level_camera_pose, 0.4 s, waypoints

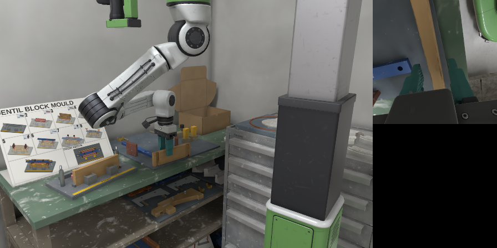R -88 454 1203, 0 100 0, 65 0 -76, 40. Base. Camera 515, 0 27 96, 100 0 0
R478613551500600500565500424040 B500500500

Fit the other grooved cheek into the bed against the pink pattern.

R478613551500600500565500424000
